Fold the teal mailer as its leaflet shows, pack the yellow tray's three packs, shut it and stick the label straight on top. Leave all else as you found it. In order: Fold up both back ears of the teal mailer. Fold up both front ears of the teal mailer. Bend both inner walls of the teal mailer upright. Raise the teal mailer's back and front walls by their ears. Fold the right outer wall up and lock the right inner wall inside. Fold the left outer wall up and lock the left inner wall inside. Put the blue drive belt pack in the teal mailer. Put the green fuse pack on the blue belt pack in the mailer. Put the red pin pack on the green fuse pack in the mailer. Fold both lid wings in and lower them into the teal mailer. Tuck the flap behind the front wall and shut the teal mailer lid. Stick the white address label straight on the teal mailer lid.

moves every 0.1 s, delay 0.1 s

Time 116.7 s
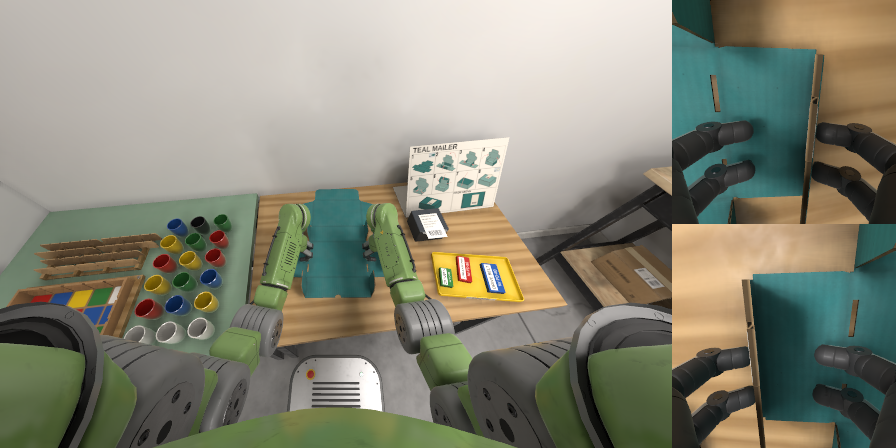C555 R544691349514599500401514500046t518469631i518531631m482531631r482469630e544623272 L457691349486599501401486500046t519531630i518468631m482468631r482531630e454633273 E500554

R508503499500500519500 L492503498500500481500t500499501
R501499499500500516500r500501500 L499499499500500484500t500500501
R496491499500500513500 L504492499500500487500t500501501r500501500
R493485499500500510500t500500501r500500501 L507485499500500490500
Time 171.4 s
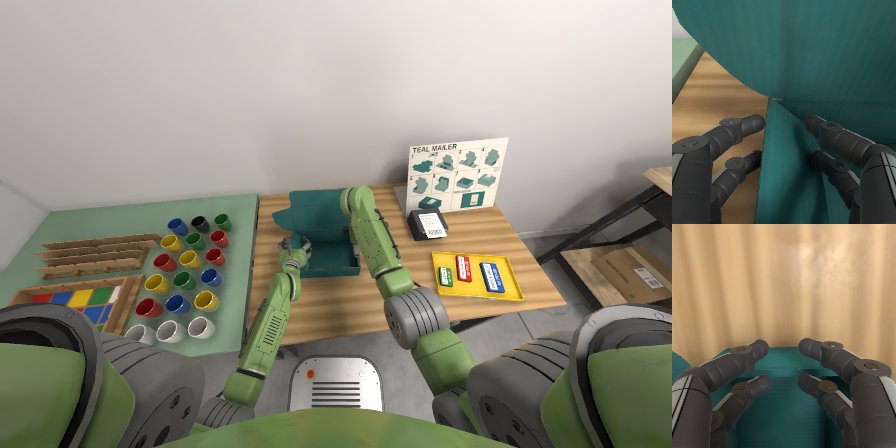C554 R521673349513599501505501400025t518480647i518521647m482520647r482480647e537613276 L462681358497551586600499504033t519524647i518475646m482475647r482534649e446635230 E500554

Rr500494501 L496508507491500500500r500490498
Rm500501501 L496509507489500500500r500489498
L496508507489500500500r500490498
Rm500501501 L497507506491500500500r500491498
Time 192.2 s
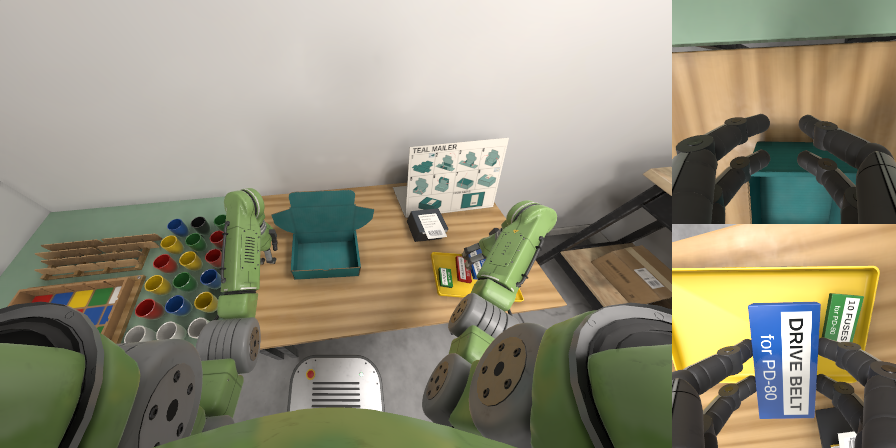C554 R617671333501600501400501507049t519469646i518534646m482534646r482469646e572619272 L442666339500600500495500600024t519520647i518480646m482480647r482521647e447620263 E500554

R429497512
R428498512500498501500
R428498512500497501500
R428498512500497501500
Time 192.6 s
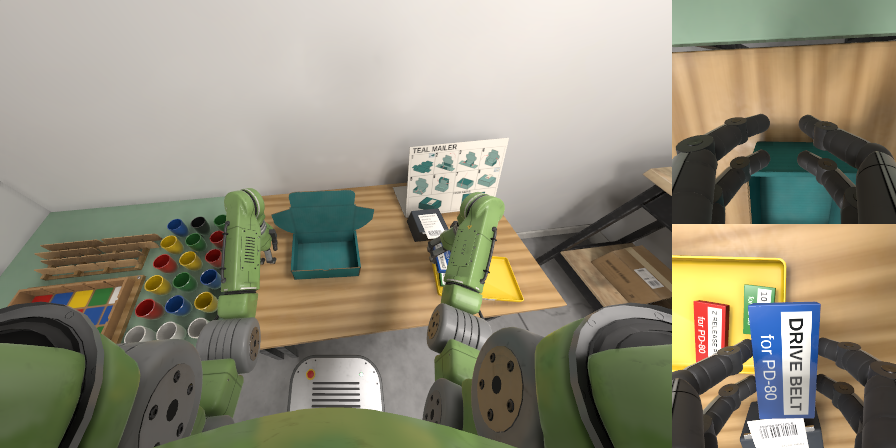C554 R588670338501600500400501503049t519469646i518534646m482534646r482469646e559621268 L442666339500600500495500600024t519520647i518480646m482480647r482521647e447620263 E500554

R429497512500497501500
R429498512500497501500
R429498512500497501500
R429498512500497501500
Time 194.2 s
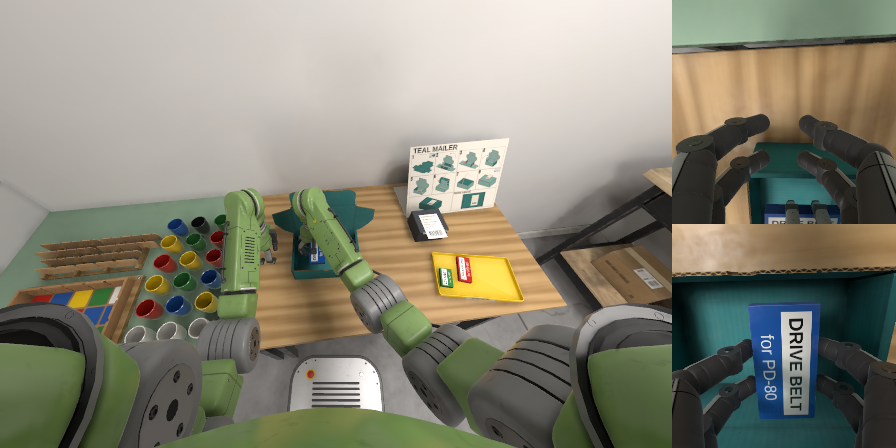C555 R481678349502600499400502494049t519469646i518534646m482534646r482469646e522621284 L442666339500600500495500600024t519520647i518480646m482480647r482521647e448620263 E500554

R501536499
R501529500
R501519499
R500510499
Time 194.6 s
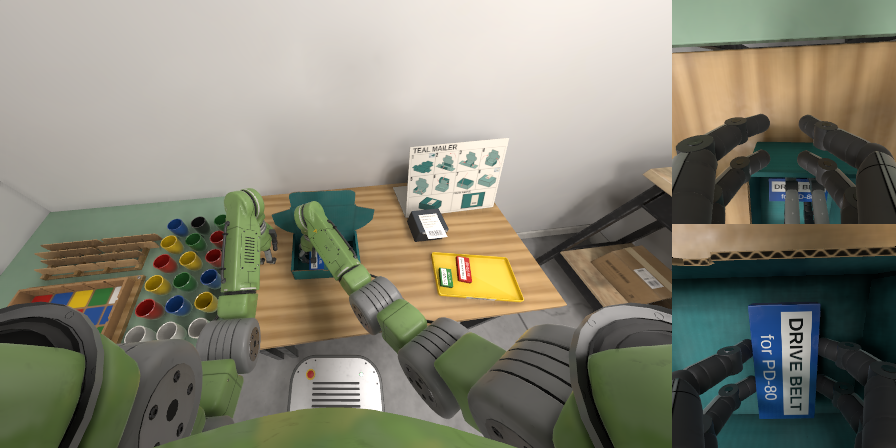C555 R481692349501600499400501495049t519469646i518534646m482534646r482469646e521624284 L442666339500600500495500600024t519520647i518480646m482480647r482521647e448620263 E500554

R500504499
R501501499
hold
hold
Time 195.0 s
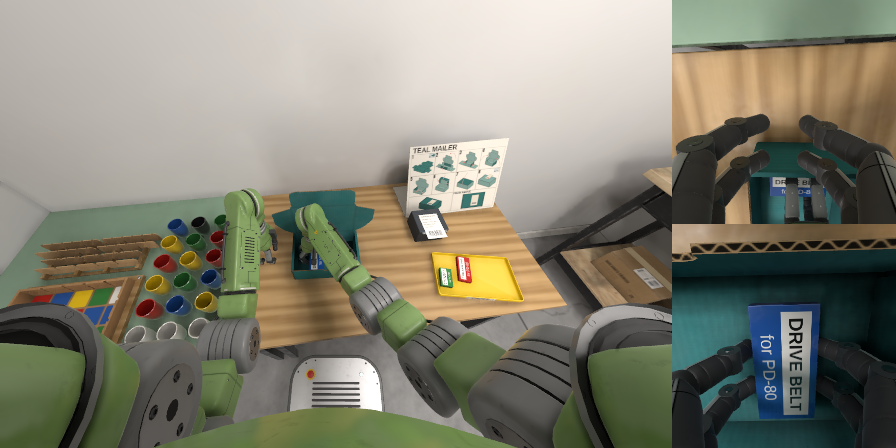C554 R480693349500600500400500495049t519469646i518534646m482534646r482469646e522625284 L442666339500600500495500600024t519520647i518480646m482480647r482521647e448620263 E500554

Rt500506499i500491499m500492499r500508499
Rt500501500i500500501m500500501r500501500
Rt500499500i500501500m500501500r500499500
Rt500499500i500502500m500502500r500499500
Rt500498500i500502500m500502500r500499500
Rt500498500i500503500m500503500r500498500
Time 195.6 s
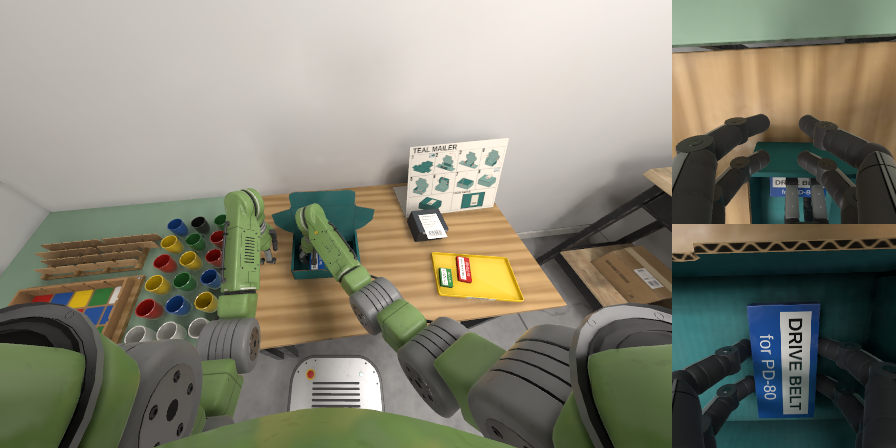C554 R480693349500600500400500494053t519466647i518536646m482536646r482467646e522625284 L442666339500600500495500600024t519520647i518480646m482480647r482521647e448620263 E500554

Rt500492500i500507500m500507500r500492500
Rt500494500i500509500m500508500r500491500
Ri500509500m500509500r500491500
Rr500493500
Ri500505501m500505501
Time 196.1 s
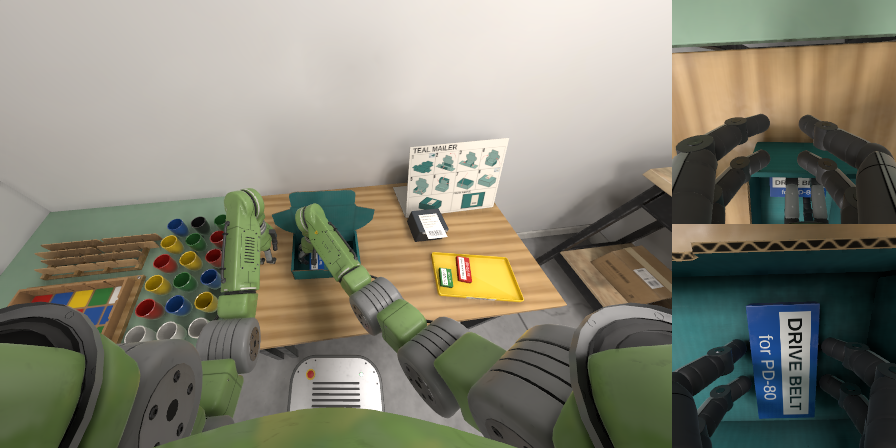C554 R480693349500600500400500494066t519460647i518542646m482542646r482460646e522625284 L442666339500600500495500600024t519520647i518480646m482480647r482521647e448620263 E500554

hold
Rr500499501
Ri500502501m500501501r500503501
Ri500501500m500501500r500504500
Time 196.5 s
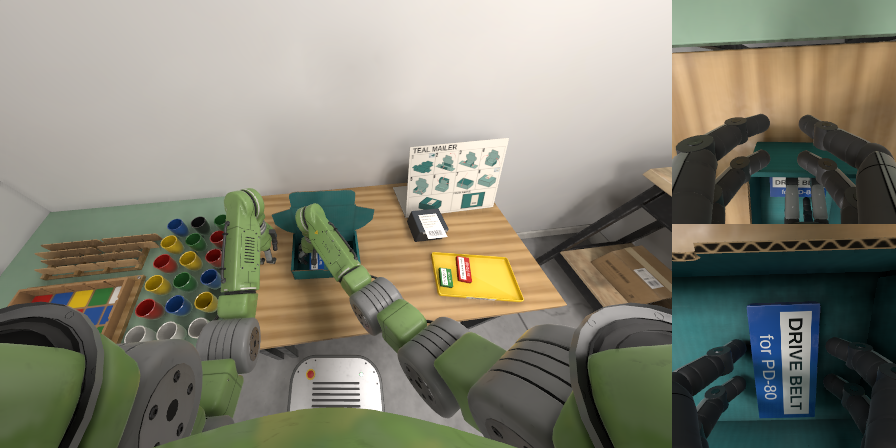C554 R480693349500600500400500494069t519460647i518544647m482545647r482456647e522625284 L442666339500600500495500600024t519520647i518480646m482480647r482521647e448620263 E500554

R500497498t500492500i500509500m500509500r500496500
R500490498i500510500m500510500r500494500
R501476499i500505500m500505500r500494500
R502463499i500498500m500498500 L501499498
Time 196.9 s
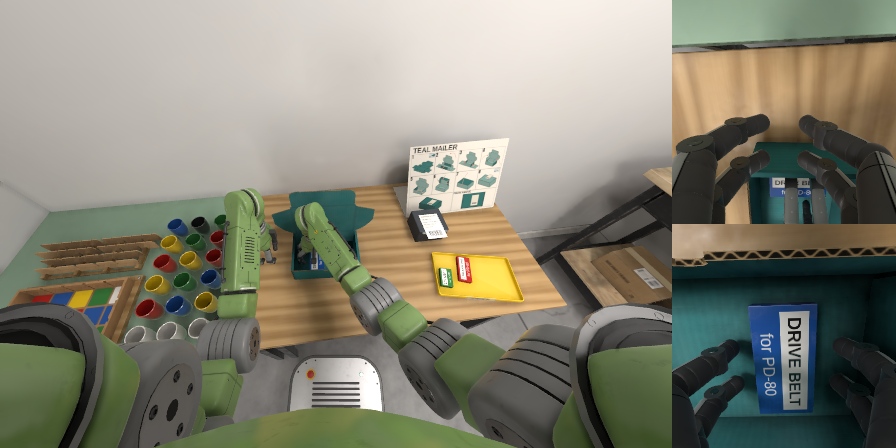C555 R481690348500600500400500495083t519453647i518552647m482552647r482453647e522625283 L442666339500600500495500600024t519520647i518480646m482480647r482521647e448620263 E500554

R509458499
R520461499500500499500m500496500
R537470499500500497500i500498500
R552481500499500496500
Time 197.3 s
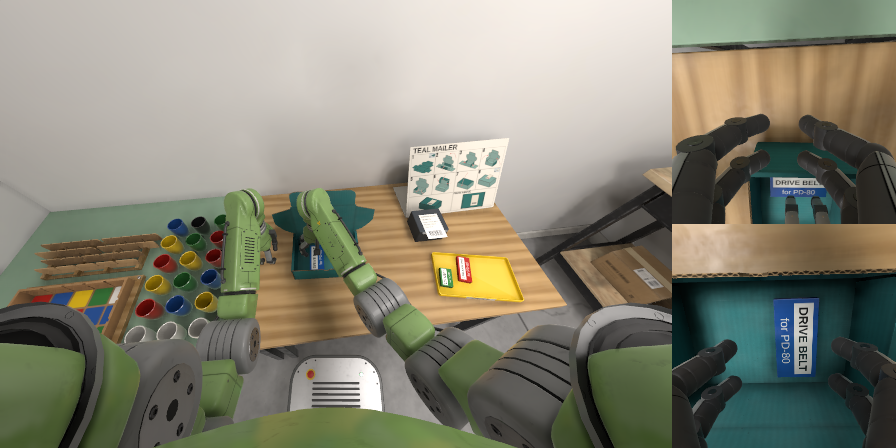C554 R489673349502600501400502495081t519452647i518549647m482549647r482452647e526622281 L442666338500600500495500600024t519520647i518480646m482480647r482521647e448620263 E500554

R563488500499500495500
R567491499500500495500
R568493497500497495500
R569495494499491496500
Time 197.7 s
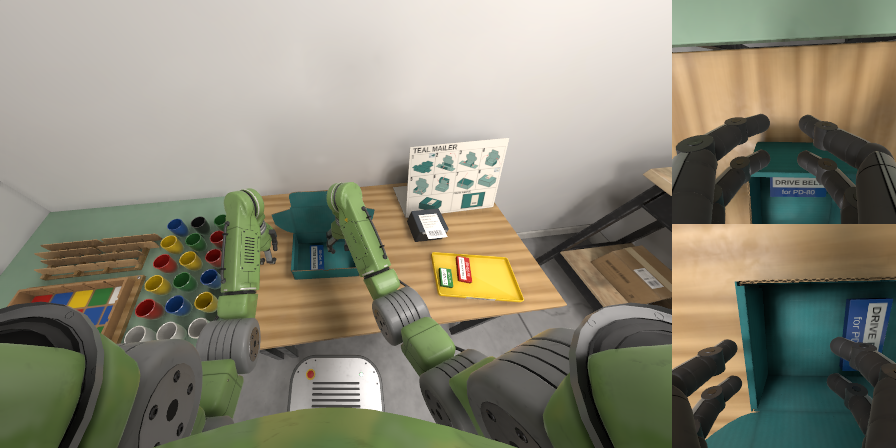C555 R512669348507600501400507494080t519452647i518548647m482548647r482452647e533623278 L442666338500600500495500600024t519520647i518480646m482480647r482521647e448620263 E500554

R568497490499483497500
R567500486498475499500
R567501483498469500500
R568502482498466501500
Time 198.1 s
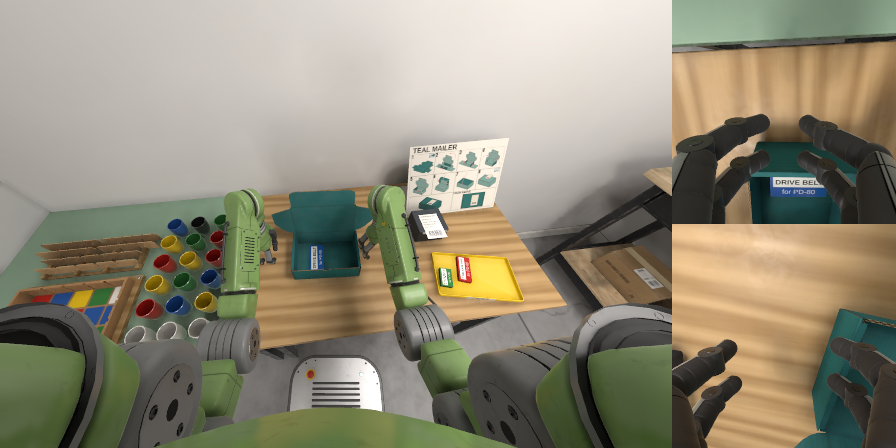C554 R543668343507600502408507461080t519452647i518548647m482548647r482452647e546624267 L442666338500600500495500600024t519520647i518480646m482480647r482521647e448620263 E500554

R567502481498466501500
R567503481498466501500e515492485 Le500501501
R567503481498465501500
R567502481498465501500
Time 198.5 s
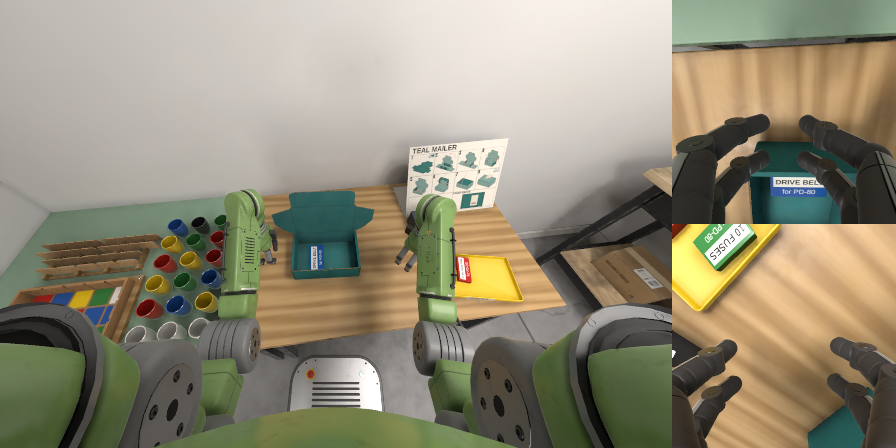C554 R567670337504600502433504425080t519452647i518548647m482548647r482452647e551624262 L442667339500600500495500600024t519520647i518480646m482480647r482521647e447621263 E500554

R565502481498466501500
R562502482498468500500
R553502485499473500500
R538501489499480500500
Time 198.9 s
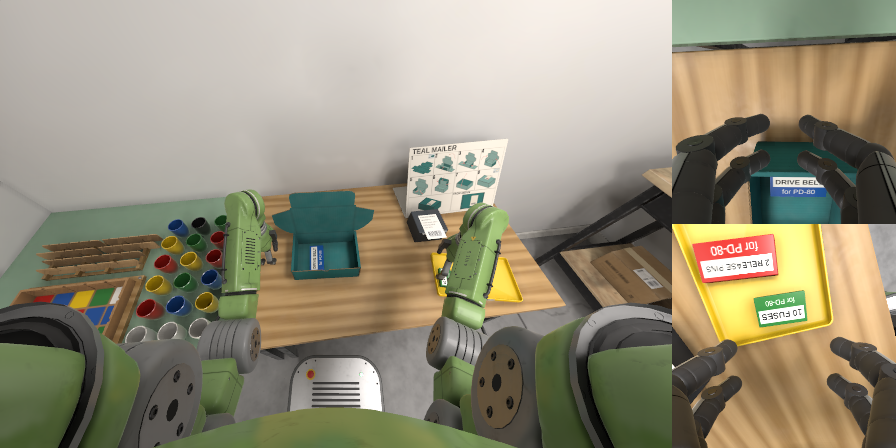C554 R594671329500600501475501403080t519452647i518548647m482548647r482452647e557620261 L442667339500600500495500600024t519520647i518480646m482480647r482521647e447621263 E500554

R522500493499488500500
hold
R501499498
hold
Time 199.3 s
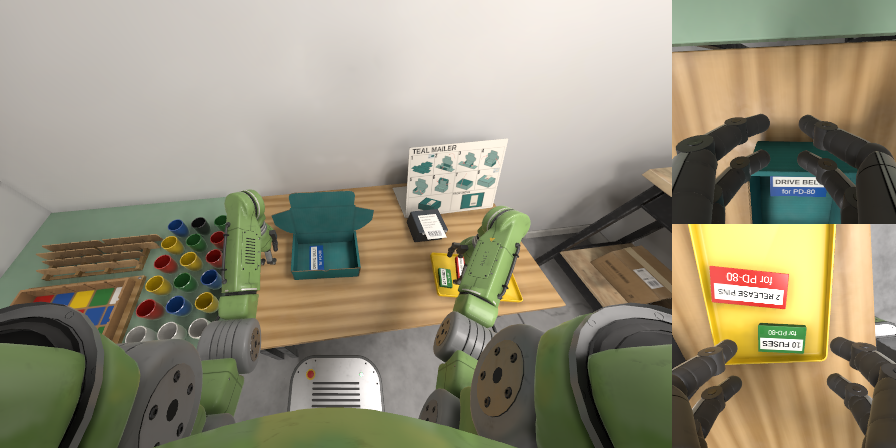C554 R602671327500600500490500401080t519452647i518548647m482548647r482452647e561618262 L442667339500600500495500600024t519520647i518480646m482480647r482521647e447621263 E500554

hold
hold
R499510500t500497500i500502500m500503500r500498500
R498521501
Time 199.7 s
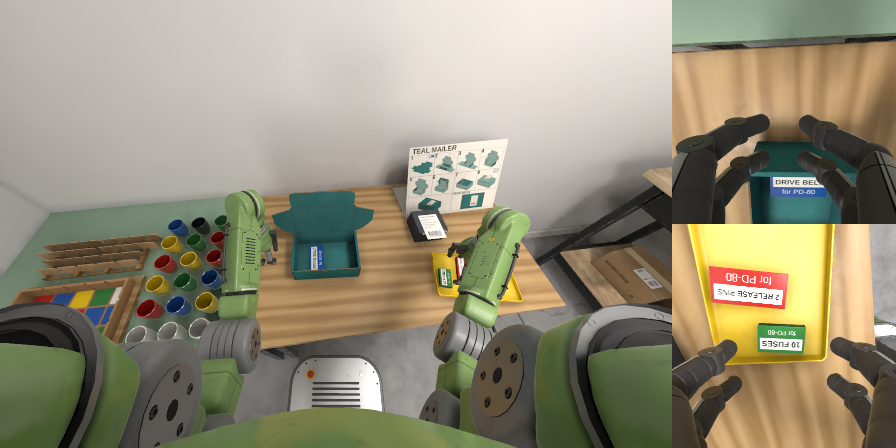C554 R602672327500600500490500401080t519452647i518548647m482548647r482452647e561618262 L442667339500600500495500600024t519520647i518480646m482480647r482521647e447621263 E500554

R498532501
R498538502
R498536501
R499528500
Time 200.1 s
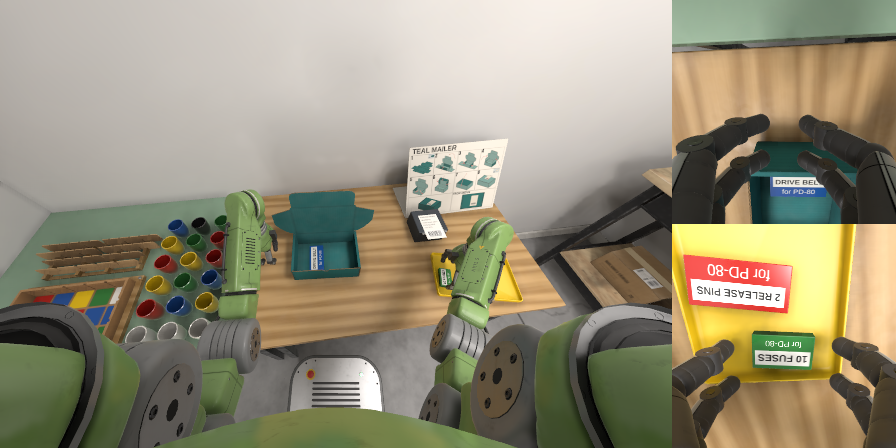C554 R601686328500600499490499401085t519449647i518550647m482551647r482450647e561623263 L442667339500600500495500600024t519520647i518480646m482480647r482521647e447621263 E500554

R499520499
R499514499
hold
R500501499
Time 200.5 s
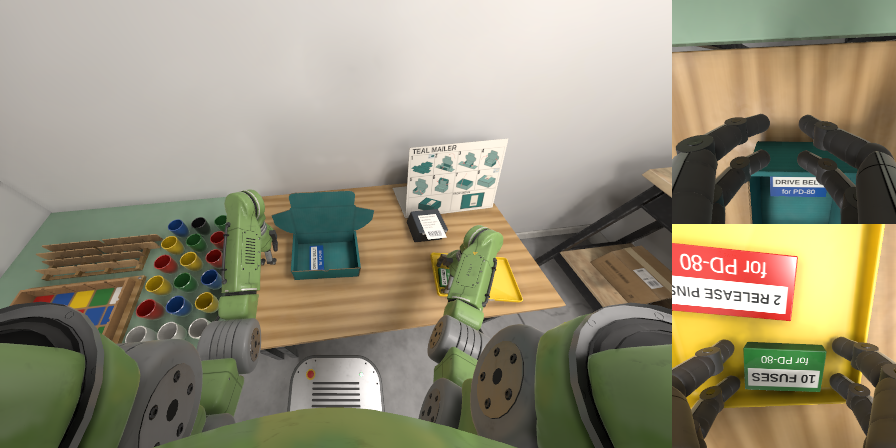C554 R601694328500600500490500401085t519449647i518550647m482551647r482450647e561626263 L442667339500600500495500600024t519520647i518480646m482480647r482521647e447621263 E500554

Rr500499500
Ri500501500
Rt500504500i500498500m500498500r500502500
Rt500506500i500496500m500496500r500505500
Rt500505500
Ri500496500m500496500r500505500
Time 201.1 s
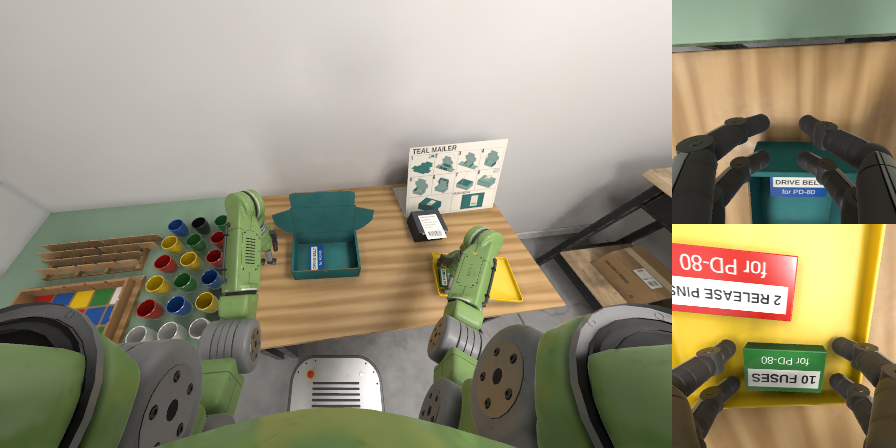C554 R601694328500600500490500401081t519452647i518549647m482550647r482451647e561626263 L442667339500600500495500600024t519520647i518480646m482480647r482521647e448621263 E500554

Rt500501500i500495500m500496500r500505500
Rt500501500m500496500r500505500
Rt500502500i500495500m500495500r500505500
Rt500503500i500495500m500495500r500505500
Rt500504500i500495500m500495500r500505500
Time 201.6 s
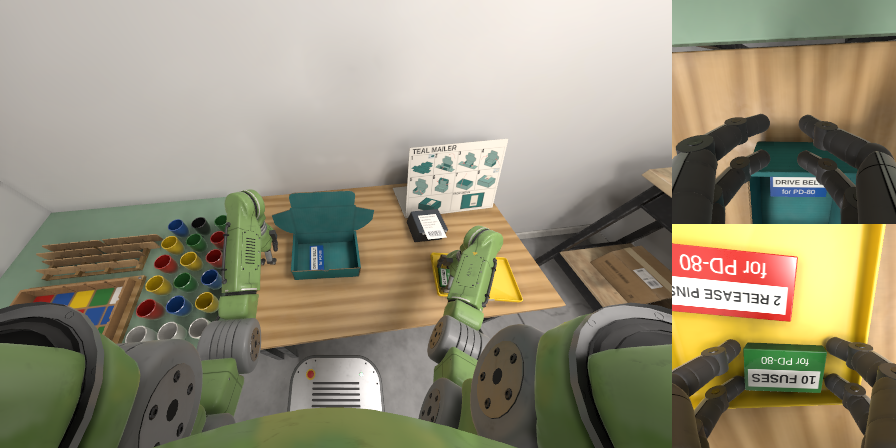C554 R601694328500600500490500401073t519455647i518544647m482545647r482456646e561626263 L442667339500600500495500600024t519520647i518480646m482480647r482521647e448621263 E500554

Rt500505500i500499500m500495500r500505500
Rt500505500i500501500m500495500r500499500
Rt500501500m500499500
Rt500504499i500492499m500493499r500507499
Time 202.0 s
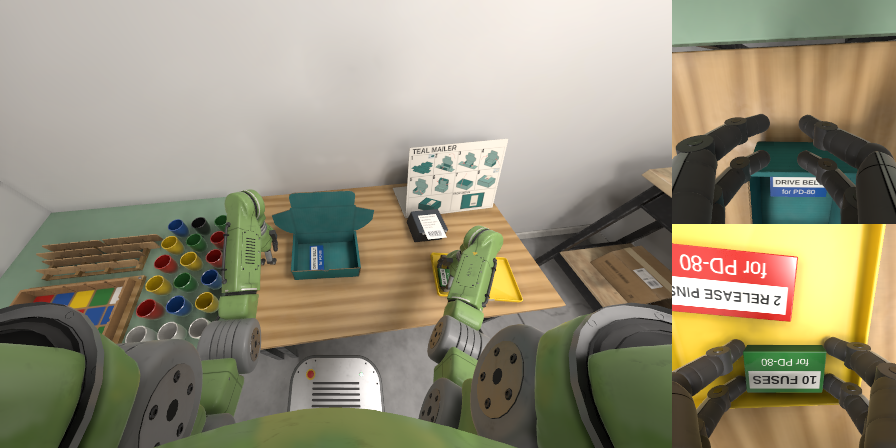C554 R601694328500600500490500401068t519460647i518543647m482542647r482458647e561626263 L442667339500600500495500600024t519520647i518480646m482480647r482521647e447621263 E500554

Rt500508499i500484499m500486499r500515499
Rt500512498i500479497m500481497r500520497
Ri500481498
Ri500483498
hold
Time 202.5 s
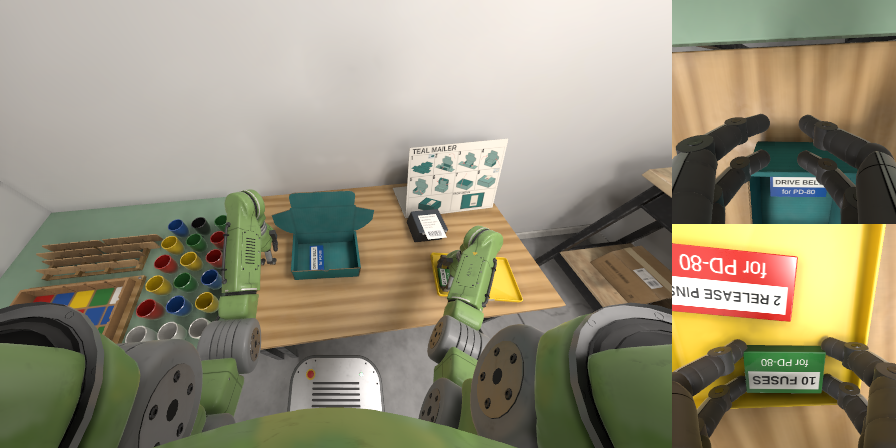C554 R601694328500600500490500401063t519461646i518540646m482540646r482460646e561626263 L442667339500600500495500600024t519520647i518480646m482480647r482521647e447621263 E500554

hold
R499495499
R499488499
R496477501500502499500
R489468502500504500500
R476462506500510500500
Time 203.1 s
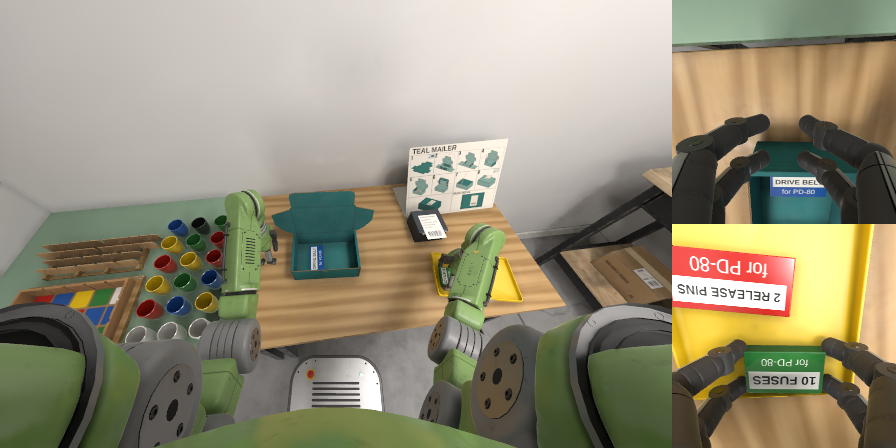C554 R600689328501600500489500401063t519461646i518540646m482540646r482460646e560625262 L442667339500600500495500600024t519520647i518480646m482480647r482521647e447621263 E500554

R463462509500517500500
R450468514500524500500
R441476516500531500500
R436486518500536501500
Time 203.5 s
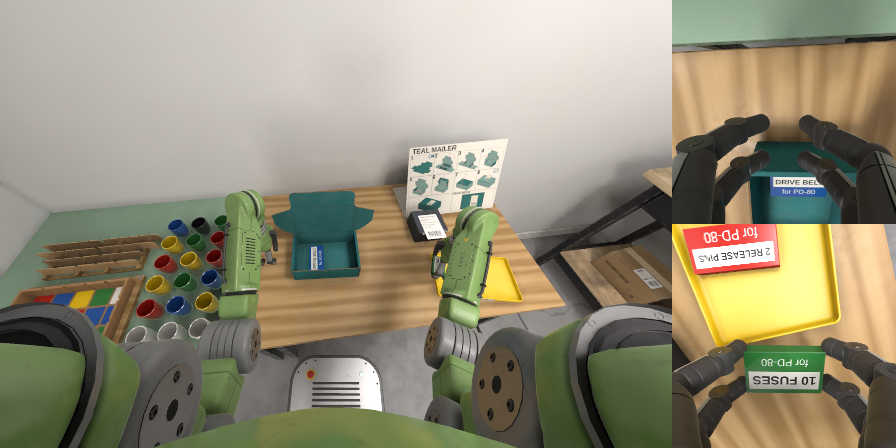C554 R583673333501600500461501408063t519461646i518540646m482540646r482460646e554622262 L442667339500600500495500600024t519520647i518480646m482480647r482521647e447621263 E500554

R433493518500539501500
R432496519500541501500
R432496518500541501500
R432496518501540501500
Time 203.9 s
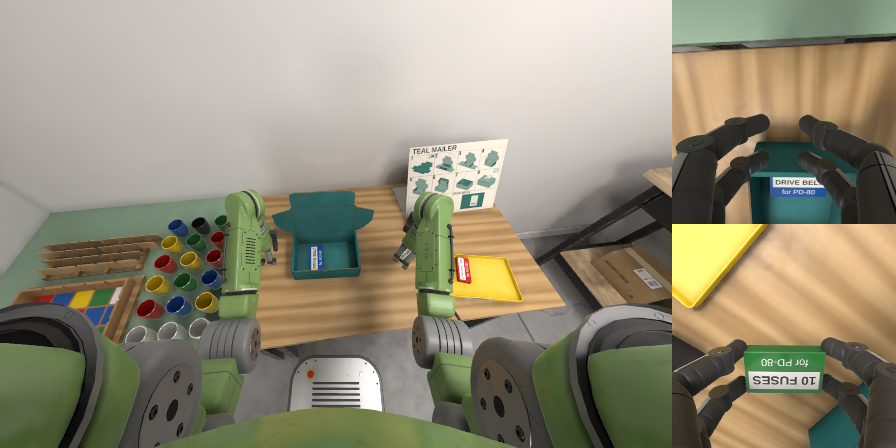C554 R559670340501600500422501438063t519461646i518540646m482540646r482460646e550624265 L442667339500600500495500600024t519520647i518480646m482480647r482521647e448621263 E500554

R431497517501537501500
R431498513500530501500
R430499508500520501500
R430500503501511501500
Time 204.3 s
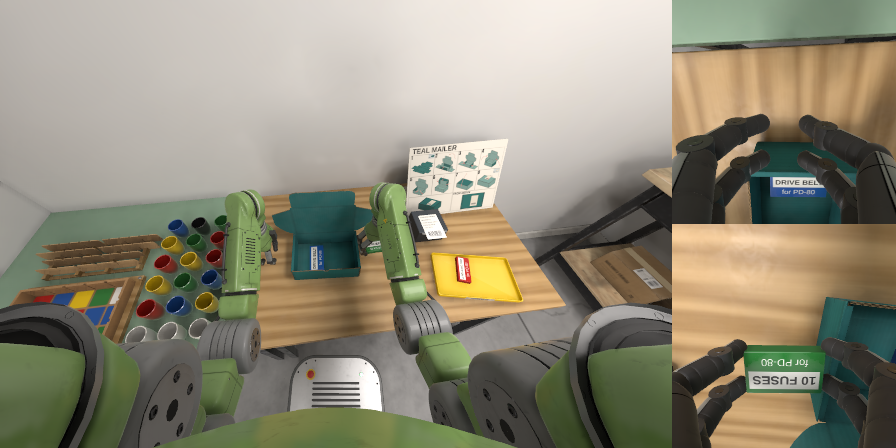C554 R530669347501600500401501485063t519461646i518540646m482540646r482460646e542625274 L442667338500600500495500600024t519520647i518480646m482480647r482521647e448621263 E500554

R429501499
R429502497
R433503498
R444510498
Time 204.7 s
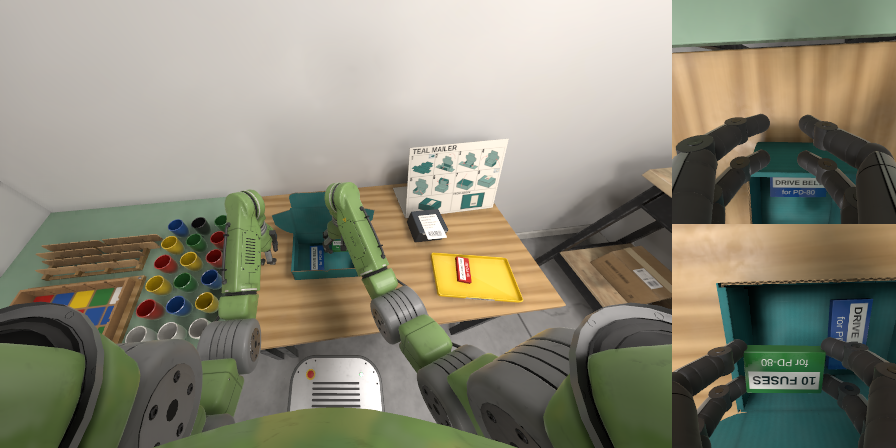C554 R501670348501600500400501495063t519461646i518540646m482540646r482460646e531624279 L442667338500600500495500600024t519520647i518480646m482480647r482521647e448621263 E500554

R457519498
R475529498
R490535499
R499534499
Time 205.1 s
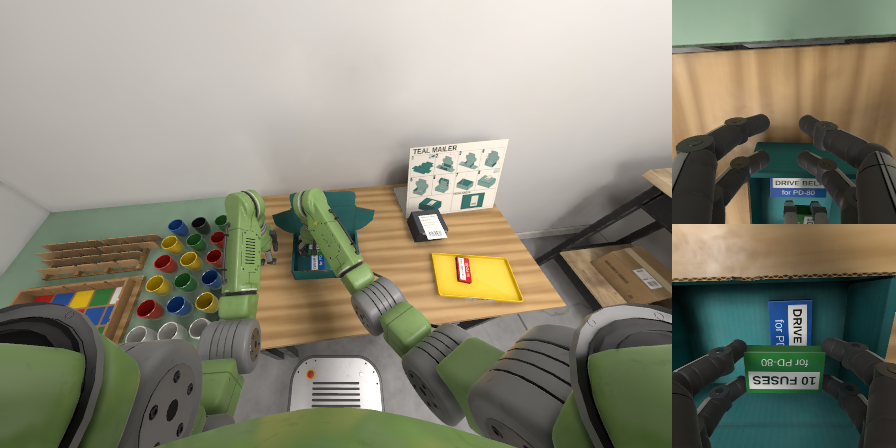C555 R482678348502600500400502495063t519461646i518540646m482540646r482460646e522623283 L442667338500600500495500600024t519520647i518480646m482480647r482521647e448621263 E500554

R501528500
R501519500
R501511499
hold
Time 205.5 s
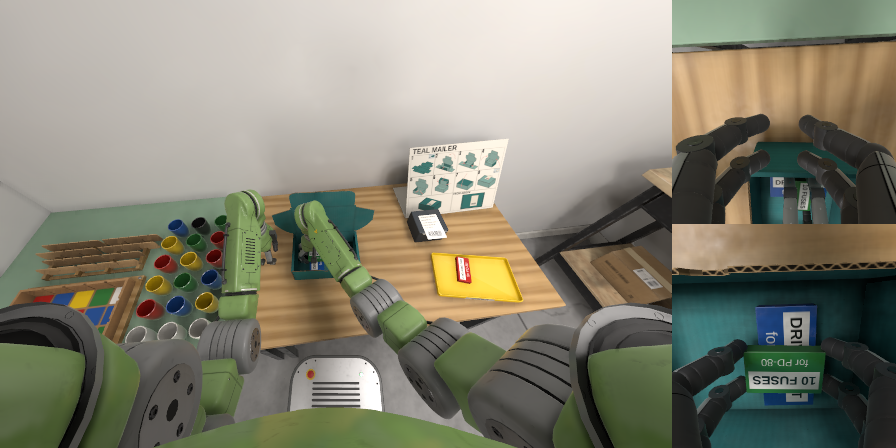C555 R481690348501600500400501495063t519461646i518540646m482540646r482460646e522626283 L442667338500600500495500600024t519520647i518480646m482480647r482521647e448621263 E500554

hold
Rt500508499i500487499m500488499r500514499
Rt500503500i500496500m500496500r500505500
Rt500499500i500501500m500501500r500499500
Rt500499500i500501500m500501500r500499500
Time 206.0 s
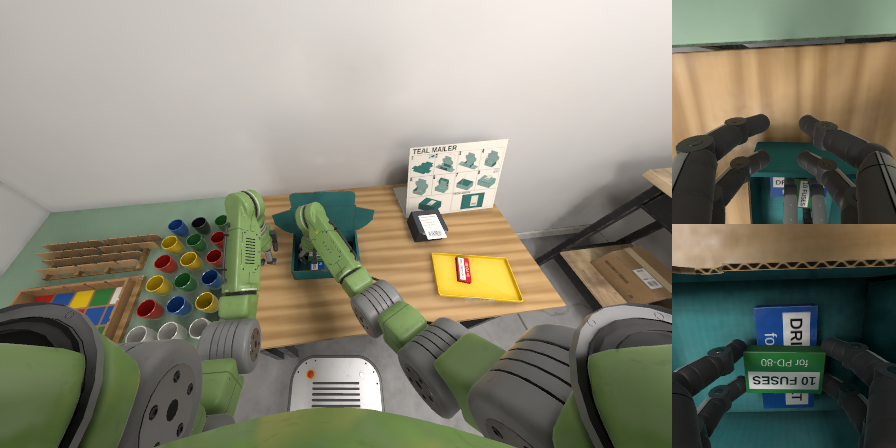C554 R481690348500600500400500495065t519460646i518541647m482540646r482459646e522626283 L442667339500600500495500600024t519520647i518480646m482480647r482521647e448621263 E500554

Rt500498500i500502500m500501500r500498500
R501501499t500498500i500502500m500502500r500498500
Rt500494500i500505500m500505500r500495500
Rt500494500i500506500m500507500r500494500
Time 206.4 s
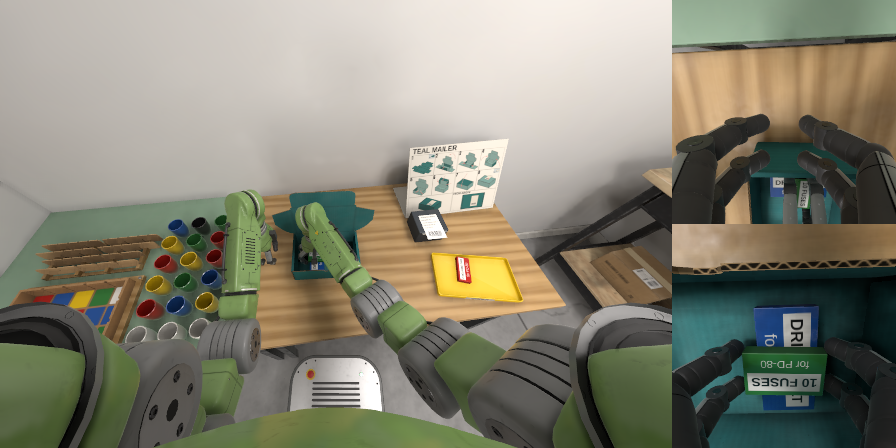C555 R481691348501600500400501495070t519458646i518543647m482543646r482457646e522626282 L442667338500600500495500600024t519520647i518480646m482480647r482521647e448621263 E500554

Ri500504500m500505500r500496500
hold
hold
hold
R501491499t500503500i500498500m500497500r500503500
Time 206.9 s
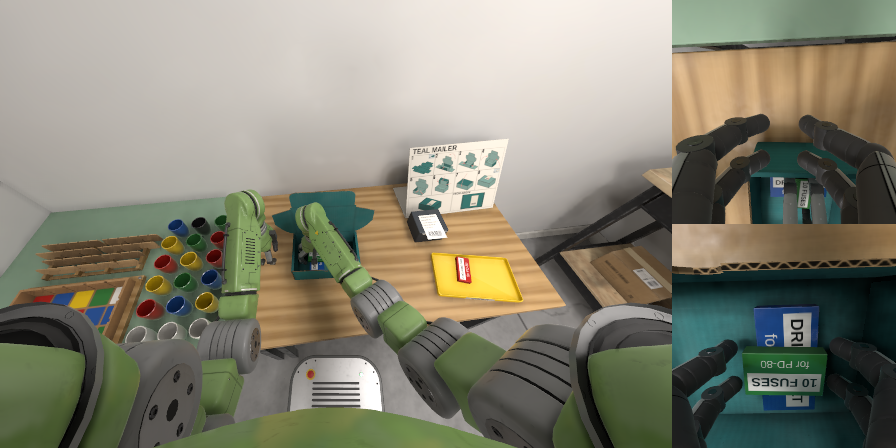C555 R481691348501600500400501495079t519452646i518548647m482548646r482452646e522626282 L442667338500600500495500600024t519520647i518480646m482480647r482521647e448621263 E500554

R502481499t500507500i500491500m500491500r500509500
R505469500t500502500i500498500m500498500r500502500
R512462499500500499500t500506500i500491500m500491500r500509500
R528465499500500498500t500498500i500502500m500502500r500497500
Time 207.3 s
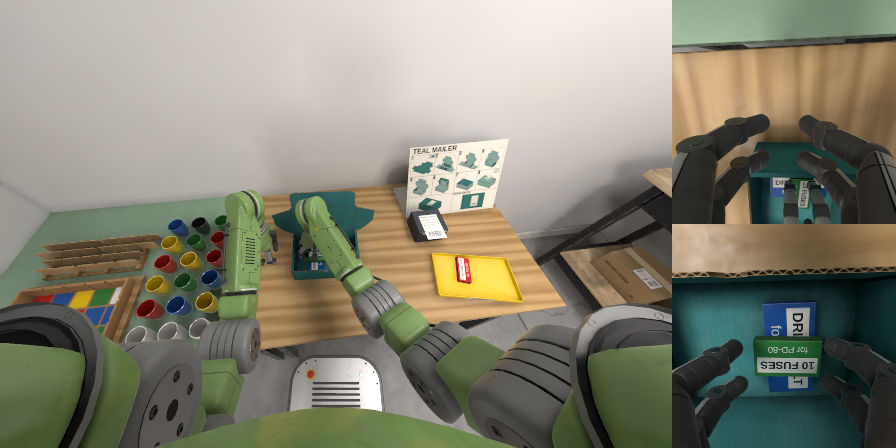C555 R483682348500600501400500495070t519457646i518543647m482543646r482457646e523625282 L442667338500600500495500600024t519520647i518480646m482480647r482521647e448621263 E500554

R545474499499500496500m500502500
R560483500499500495500
R568488500500500495500r500498500
R572492499500501495500
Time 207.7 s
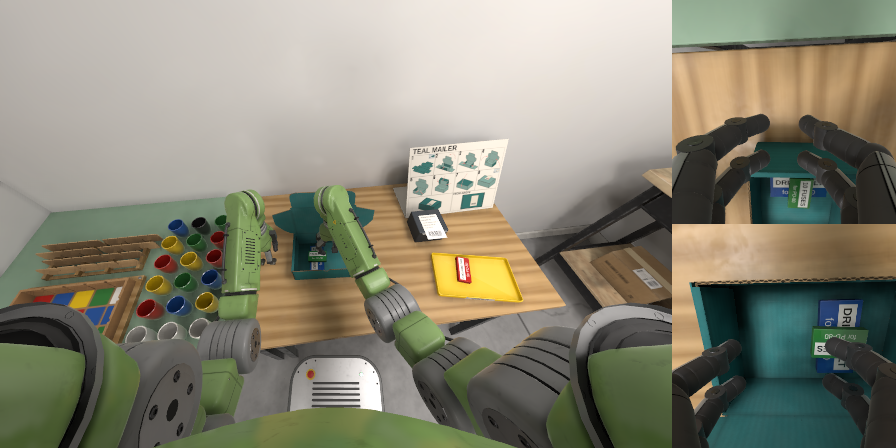C554 R502672348505600501400505495073t519456646i518544647m482544646r482455646e530625280 L442667338500600500495500600024t519520647i518480646m482480647r482521647e448621263 E500554

R573494498500501496500
R573496495499502497500
R573498492499504499500
R573501490500505500500
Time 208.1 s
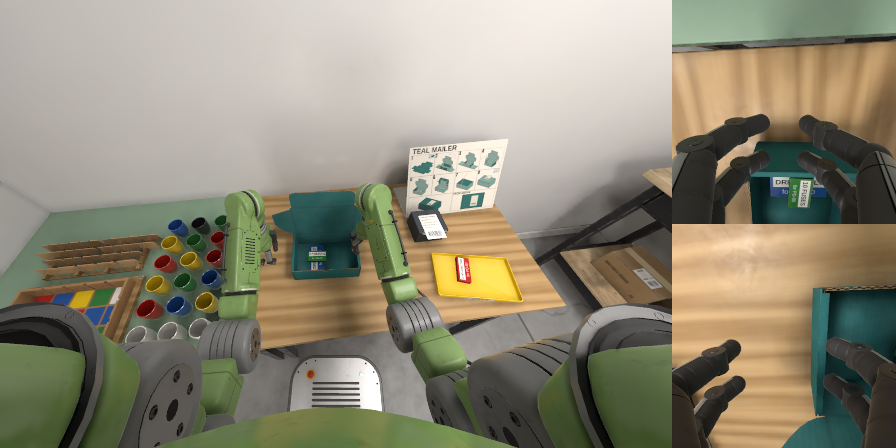C554 R532669347508600500400508497073t519455646i518544647m482544646r482455646e540626274 L442667338500600500495500600024t519520647i518480646m482480647r482521647e448621263 E500554

R573502489500506501500
R573502488500506501500
R572501488500506501500
R572502488500506501500
